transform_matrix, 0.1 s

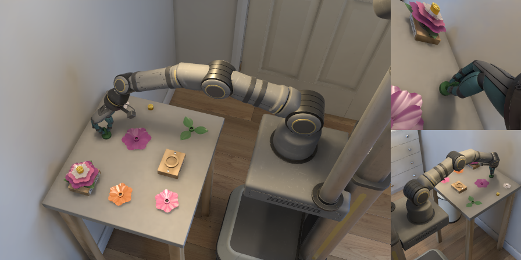R 687 80 37, 0 0 -100, 82 57 0, 5, tips 12 29 104, 17 48 106, 3 46 105. Base. Camera 164 755 1131, 17 -57 -81, -96 -29 0
matrix: -0.565 0.825 -0.004 0.687 0.825 0.565 -0.002 0.080 0.001 -0.004 -1.000 0.037; gripper: 0.005; thumb: 0.012 0.029 0.104; index: 0.017 0.048 0.106; middle: 0.003 0.046 0.105
base: 0.000 0.000 0.000

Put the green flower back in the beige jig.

matrix: -0.587 0.810 -0.012 0.677 0.810 0.587 -0.005 0.083 0.003 -0.013 -1.000 0.053; gripper: 0.000; thumb: 0.013 0.034 0.103; index: 0.017 0.044 0.104; middle: 0.003 0.045 0.104
